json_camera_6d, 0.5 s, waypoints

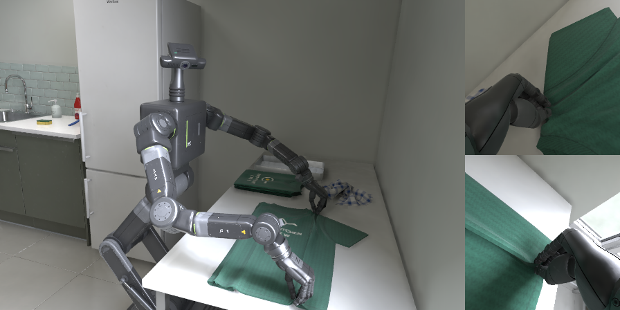R 184 399 954, -6 96 27, 95 14 -29, 0, tips 14 37 125, 22 50 126, 2 51 125, -12 47 122, -28 49 109. L 380 252 1521, -6 96 26, -94 -14 30, 0, tips 18 -40 124, 22 -54 126, 5 -47 126, -12 -47 121, -27 -49 110. Base. Camera 1450, 4 -96 -26
{"right": {"position": [0.184, 0.399, 0.954], "rotation": [0.318, -0.239, 0.918, 0.946, 0.140, -0.292], "gripper": 0.000, "thumb": [0.014, 0.037, 0.125], "index": [0.022, 0.050, 0.126], "middle": [0.002, 0.051, 0.125], "ring": [-0.012, 0.047, 0.122], "little": [-0.028, 0.049, 0.109]}, "left": {"position": [0.380, 0.252, 1.521], "rotation": [-0.323, 0.233, -0.917, -0.945, -0.137, 0.298], "gripper": 0.000, "thumb": [0.018, -0.040, 0.124], "index": [0.022, -0.054, 0.126], "middle": [0.005, -0.047, 0.126], "ring": [-0.012, -0.047, 0.121], "little": [-0.027, -0.049, 0.110]}, "base": [0.000, 0.000, 0.000]}

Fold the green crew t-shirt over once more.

{"right": {"position": [0.158, 0.359, 0.951], "rotation": [0.319, -0.231, 0.919, 0.947, 0.126, -0.297], "gripper": 0.000, "thumb": [0.020, 0.078, 0.102], "index": [0.018, 0.026, 0.113], "middle": [0.005, 0.040, 0.119], "ring": [-0.012, 0.047, 0.121], "little": [-0.028, 0.049, 0.109]}, "left": {"position": [0.354, 0.211, 1.520], "rotation": [-0.323, 0.237, -0.916, -0.945, -0.123, 0.302], "gripper": 0.000, "thumb": [0.020, -0.080, 0.101], "index": [0.018, -0.027, 0.113], "middle": [0.005, -0.035, 0.119], "ring": [-0.012, -0.048, 0.121], "little": [-0.027, -0.049, 0.110]}, "base": [0.000, 0.000, 0.000]}
